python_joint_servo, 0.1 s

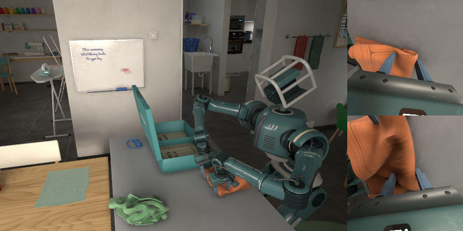R joints 104 22 -111 99 -63 67 -23, 397 -19 801, -22 20 -96, 98 3 -22, 52. L joints 84 44 -86 108 102 -83 -23, 393 117 801, -20 -25 -95, 98 4 -22, 53. Torso joints 245. Base. Camera 861 991 1550, -24 -90 -36, -97 26 0
right.servo_j([1.809, 0.390, -1.929, 1.726, -1.091, 1.164, -0.408])
right.gripper.move(0.052)
left.servo_j([1.462, 0.768, -1.506, 1.891, 1.789, -1.446, -0.396])
left.gripper.move(0.053)
torso.move(0.245)
base.move(0.000, 0.000, 0.000)

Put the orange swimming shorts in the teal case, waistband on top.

right.servo_j([1.785, 0.385, -1.923, 1.706, -1.047, 1.193, -0.426])
right.gripper.move(0.047)
left.servo_j([1.450, 0.752, -1.512, 1.868, 1.828, -1.472, -0.403])
left.gripper.move(0.048)
